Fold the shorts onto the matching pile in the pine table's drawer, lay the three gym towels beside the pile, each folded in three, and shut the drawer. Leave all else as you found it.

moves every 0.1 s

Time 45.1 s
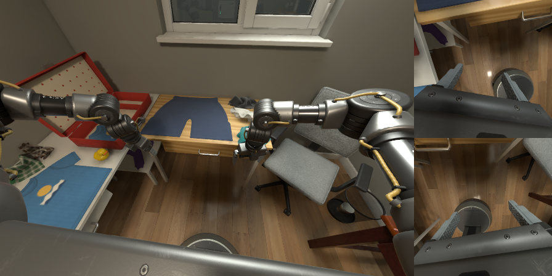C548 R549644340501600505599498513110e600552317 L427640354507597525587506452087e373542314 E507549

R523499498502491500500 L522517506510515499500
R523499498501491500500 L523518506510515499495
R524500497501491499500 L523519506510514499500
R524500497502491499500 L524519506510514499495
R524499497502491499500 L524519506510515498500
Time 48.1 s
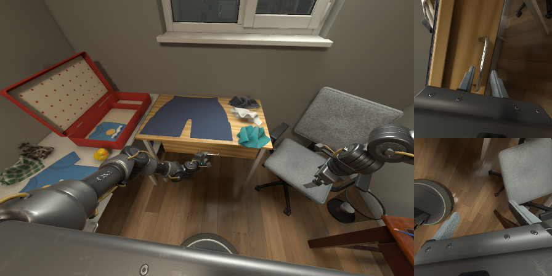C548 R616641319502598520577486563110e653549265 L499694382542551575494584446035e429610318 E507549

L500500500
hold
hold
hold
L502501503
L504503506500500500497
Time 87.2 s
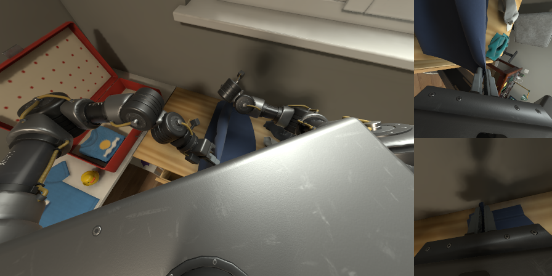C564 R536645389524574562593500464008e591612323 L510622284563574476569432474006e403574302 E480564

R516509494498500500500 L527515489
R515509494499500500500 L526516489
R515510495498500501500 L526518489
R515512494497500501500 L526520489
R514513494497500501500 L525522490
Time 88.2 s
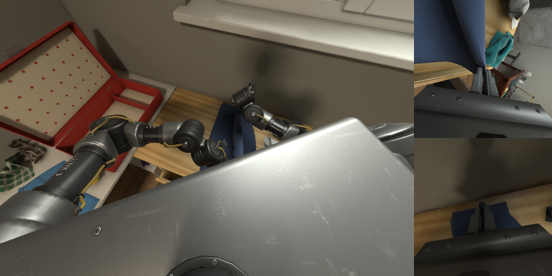C564 R550658384521581555593500465008e596623304 L535645275563573476569432474006e429594300 E480564

R510516497497500501500 L516529493
R509517497497501501500 L515530493
R508516497497501501500 L513531494500500501500
R507517497496500501500 L512532495501500502500
R506517498495500501500 L511532496502500503500
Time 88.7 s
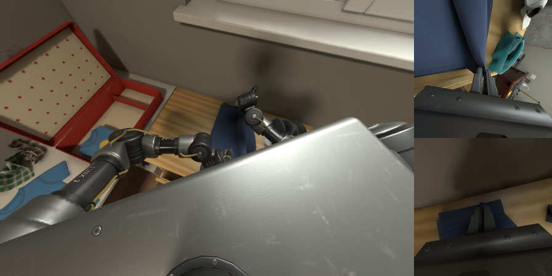C564 R555667382519585549593500464007e589630294 L542661272562575476570434473006e437603294 E480564

R505516498496500502500 L510531496502500504500e518509492
R504513498496500502500 L507527497e515506494
R502510499 L505520498501500502500e510505495
R501505500499500500500 L502511499
L500504499500500501500
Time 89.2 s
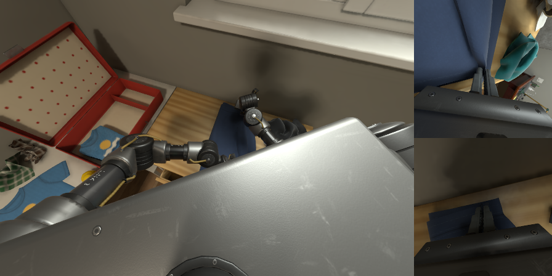C564 R556672382517588545593500464005e582634290 L545671271559578478572437472006e443607291 E480564

L499501500
L500500500
hold
R500501500500501500531 L500500500500500500522
L500500500
hold
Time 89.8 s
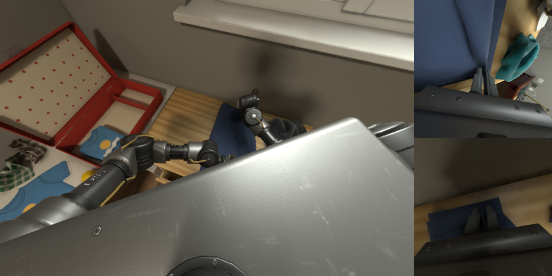C564 R556672382517588545593500464024e583634290 L545671271559578478573437472011e443607291 E480564

hold
hold
hold
R504500499 L504500499499500499500
R512501496 L510499497498500496500
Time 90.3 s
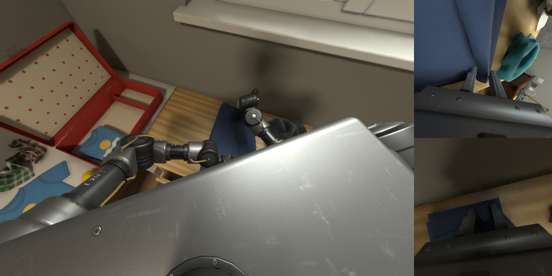C564 R557672382517588545593500464036e583634290 L546671271559577477572437473028e444607291 E480564

R521502492 L518498496498500493500
R527502489 L523497496497500490500
R527501489 L523495497496500489500
R524500490 L517494501496500489500
R518494491501500499500 L511489506497500491500
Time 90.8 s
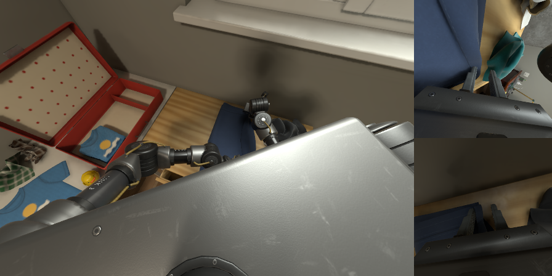C564 R569673377517588545593501464036e582637280 L556669270571565473561424477028e445612286 E480564

R513484492502500498500 L505481512
R509475492503500498500 L500474514
R505472492503500499500 L497471512500500501500e497481517
R501473492503500499500 L492473511501500504500
R497477493503500499500 L487478509503500507500
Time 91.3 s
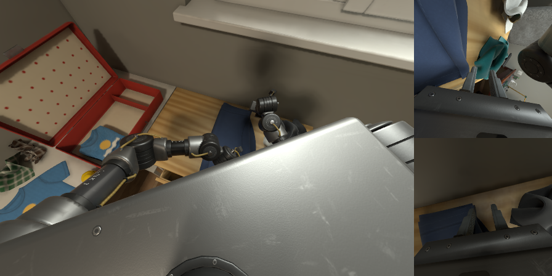C564 R573663373519585549593500464036e592634277 L556658275572563472559422477028e444605292 E480564

R496480492503500498500 L482482510504500510500
R495481491504500499500e531484507 L478483510504500511500
R494483489504500499500e530483508 L475485512504500511500
R492484488503500499500e529481510 L471487514504500510500
R493487488503500499500e526480512 L472490514503501509500
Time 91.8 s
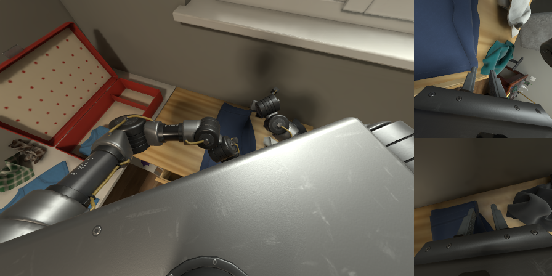C564 R570652368521581555593500464036e609625282 L543648282559578478573437472028e441592301 E480564

R494490491502500499500 L476493511502501508500
R496495493 L484496507502500506500
R498498497 L493498504
hold
hold
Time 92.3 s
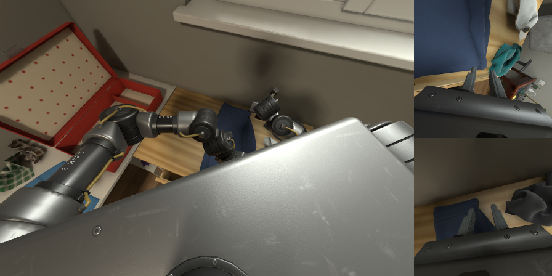C564 R568649365522580556593500464036e614620285 L537646285552583480577444470028e439586304 E480564

hold
hold
B500500497
B498500489
B495500477
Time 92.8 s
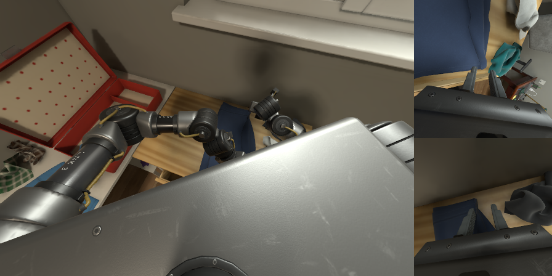C564 R569649365522580556593500464036e615620285 L537646285553583480577444470028e440586304 E480564

B493500466
R502499498 L502500498 B491500457
B488501449
B486501441
R501499499 B486501436
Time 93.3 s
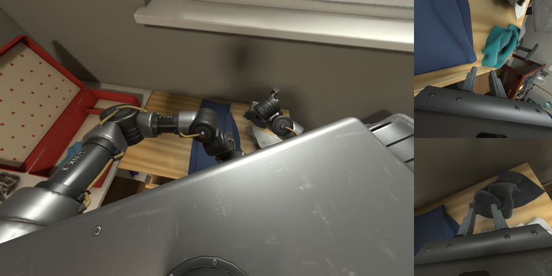C564 R569649364522580556593500464036e616620281 L537646285553583480577444470028e442586304 E480564

B485501432
B484501427
R500500499 B484501425
B485501429
B485501430
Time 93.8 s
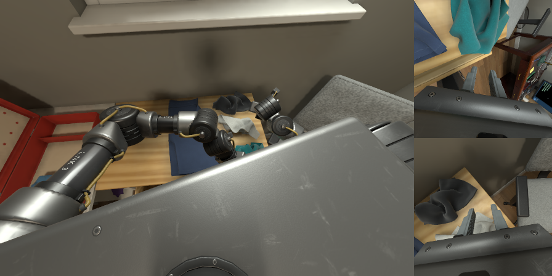C564 R569649364522580556593500464036e614620284 L537646285552583480577444470028e439586304 E480564

B487501436
B489501443
R499500501 B490501452
B492501461
B495501472
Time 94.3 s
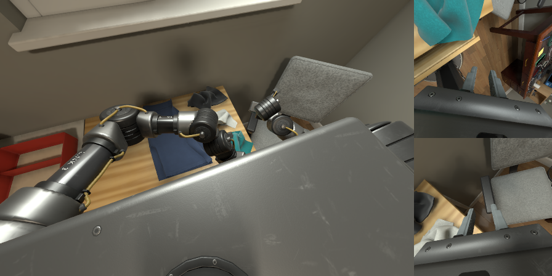C564 R569649365522580556593500464036e614620285 L537646285552583480577444470028e439586304 E480564

R498499500 B497501482
R497500501 B498501491
B493501497
B484501499
L501499498500500500500 B474500503
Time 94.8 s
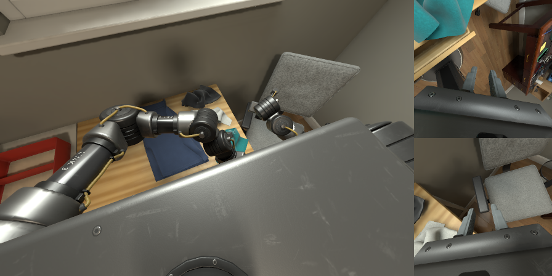C564 R569650364522580556593499464036e615620283 L537646284553583480577444471028e440586302 E480564

B464500508
B456500509
B448499510
B442499510
B438498508
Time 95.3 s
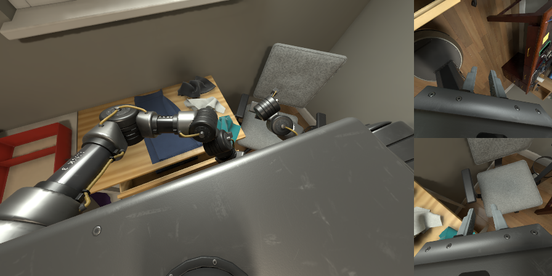C564 R569649364522580556593500464036e616620281 L537646285553583480577444471028e441586300 E480564

B434498507
L500500499 B432498505
B432498503
B433498502
B436498501
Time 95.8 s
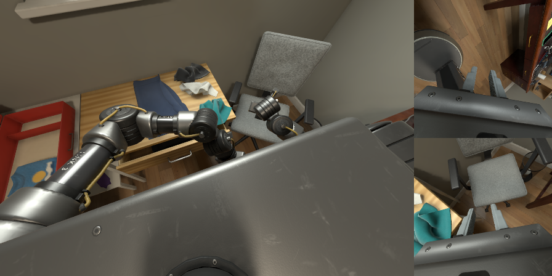C564 R568649365522580556593500464036e614620285 L537646285553583480577444471028e439586304 E480564

B440498499
B445498498
B453499497
B461499496
B470499497
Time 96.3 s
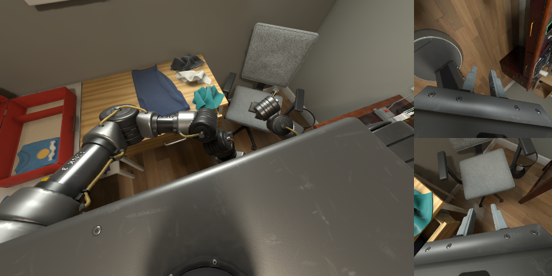C564 R568649365522580556593500464036e615620284 L537646285552583480577444470028e440587303 E480564

B480499498
B490499498
hold
hold
hold
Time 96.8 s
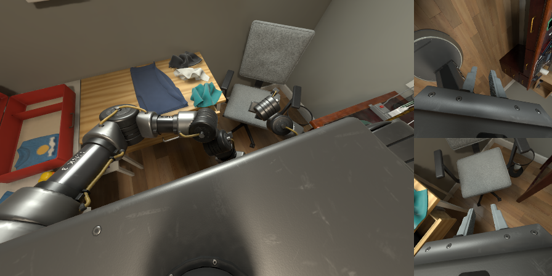C564 R568649364522580556593500464036e614620285 L537646285553583480577444471028e439586304 E480564

hold
R500499499
hold
hold
hold
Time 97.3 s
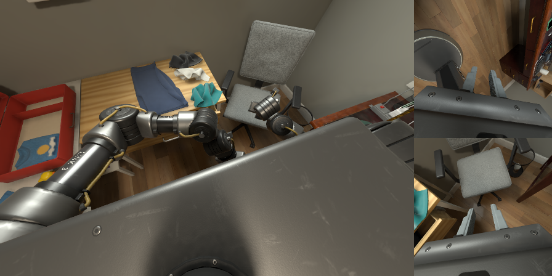C564 R568649365522580556593500464036e614620285 L537646285553583480577444471028e439586304 E480564

hold
hold
B500500500 E503499
E521491
E549479
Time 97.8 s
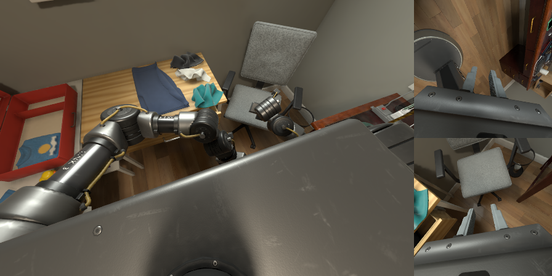C563 R571649363523580556592500462036e615620283 L538646284552583479577444469028e441587305 E481564

E574468
E582465
E568471
hold
hold
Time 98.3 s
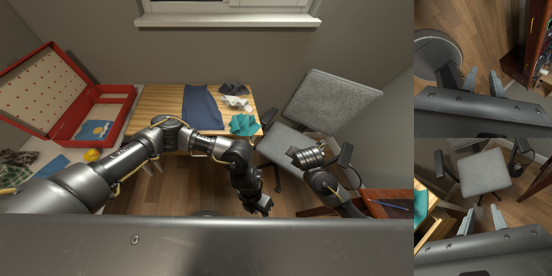C555 R611652327541580544573500432036e625623236 L552649265541583462561444444028e469589319 E502555

hold
hold
hold
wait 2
R500502500 L500502500
R500508500e500508500 L500508500e500508500
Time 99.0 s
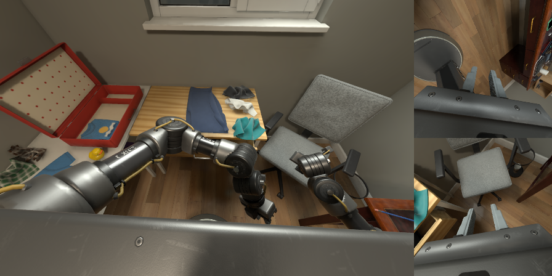C554 R613652325542580543572500430036e625623233 L553649264541583461560444443028e471589319 E503554

R500516500e500517500 L500516500e500517500
R500523500e500522500 L500523500e500523500
R500524500e500522500 L500524500e500523500
R500521500e500522500 L499522500e500522500
R499514500e500519501 L499515500e500516501
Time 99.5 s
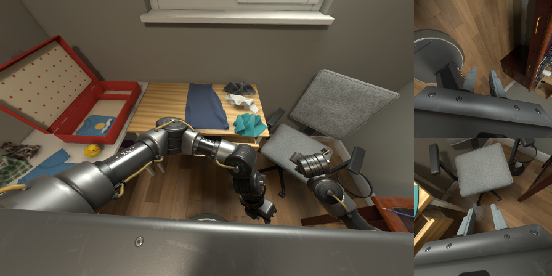C554 R613653325542580543572500430036e624623233 L553650264540583461560444443028e471590319 E503554

hold
R500501500
hold
hold
hold
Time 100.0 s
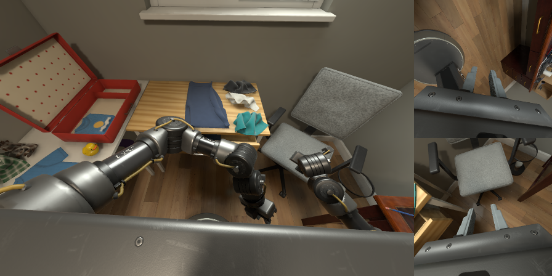C554 R613652325542580543572500430036e624623234 L553649264541583461560444443028e471589319 E503554

L493504508503499499500
L484508517506498499503
L474512528509497498500
L467516536511496497500
L464518539513495497500
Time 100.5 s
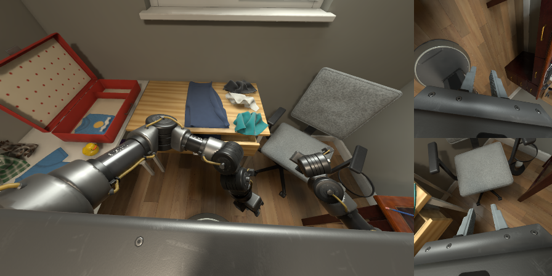C554 R613652325542580543572500430036e624623234 L544654274544585473561449439031e459590323 E503554

L465517539513495497500
L467516537513495497500
L468516536513495497500e457504503
L470516535513495498500
L472515535513495498500
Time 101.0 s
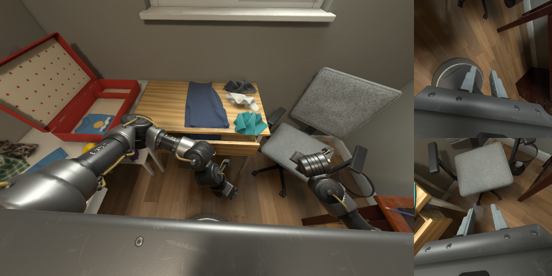C554 R613652325542580543572500430036e624623233 L527662293550587497564461434031e437593325 E503554

L475514533513496497500
L477513530513496497500
L480512529514498499500
L482512527514501501500
L483512526513504504500e485499498
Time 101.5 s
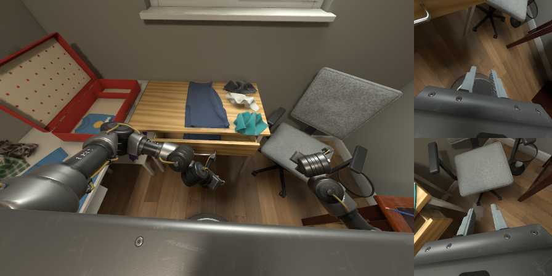C554 R614652325542580543572500430036e625623234 L515669309552583519566476429031e420598321 E503554

R500500500 L484512525513506506500e491495501
L484511525514508507500e495494502
L484512524513508508500
L484511524513508508500
L485511523513508507500
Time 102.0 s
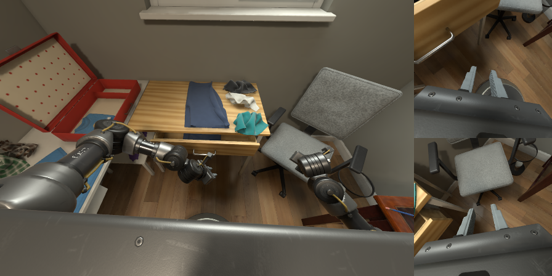C554 R613652325542580543572500430036e625623234 L507675322544583533557502418031e416595322 E503554

L486511523514508507500
L486510522514509508503e499495502
L486510522514508508500e501493504
L488509521513508507500
L489510520513508507500
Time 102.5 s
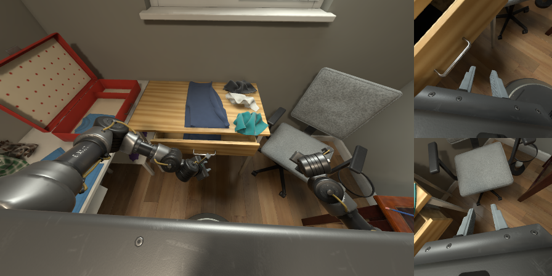C554 R613652325542580543572500430036e624623234 L500681333539580546542529414034e415593323 E503554

L490509520513508508500e501502499
L490508519513508508500e499507496
L490508518514508508500e498508495
L492508517514509507500e500509495
L494507516514509507500e501509495
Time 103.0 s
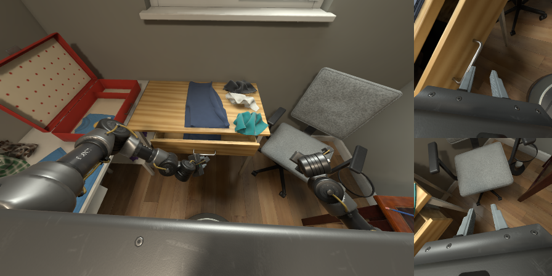C554 R613652325542580543572500430036e625623234 L495685342536573557525551418034e416596321 E503554

L495506516513508507500e502510495
L495506515513508508500e504511494
L496506514514508508500e505512493
L498505512514508507500e506512493
L499504509511507506500e506511494
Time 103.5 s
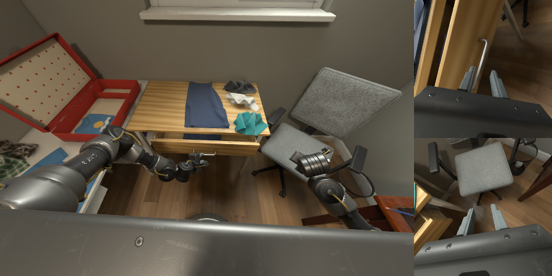C554 R613652325542580543572500430036e624623234 L493688351537562569503573432034e418602318 E503554

L500502507508505504500e504508495
L500502503504502502500
hold
hold
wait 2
R497499504501498500500
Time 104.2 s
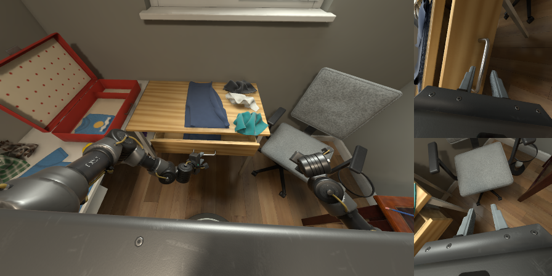C554 R613652325542580543572500430036e624623234 L493689353538559572497578438034e419604317 E503554

R492498510502496499500
R486497518503493499500
R481495525504490498500
R473493531506486498500
R466491536507483497500
